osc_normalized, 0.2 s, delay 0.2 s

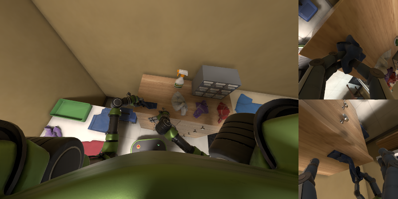R 353 -88 238, 44 29 -85, -60 80 -3, 126, tips 0 -75 145, 12 74 146, -12 74 147. L 465 36 240, 21 -46 -87, 36 -79 50, 2, tips 0 6 145, 12 -13 146, -12 -13 147. Base. Camera 94 -5 1015, 46 -4 -89, -8 -100 0

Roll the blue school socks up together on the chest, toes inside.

[0.000, 0.000, 0.000, 0.000, 0.000, 0.000, -1.00, 0.000, 0.000, 0.000, 0.000, 0.000, 0.000, 0.000, 0.000, 0.000, -0.004, 0.012, -0.030, -0.153, -0.080, 0.011, 1.00, 0.000, 0.000, 0.000, 0.000, 0.000, 0.000, 0.000, 0.000, 0.000, 0.000, 0.000, 0.000]
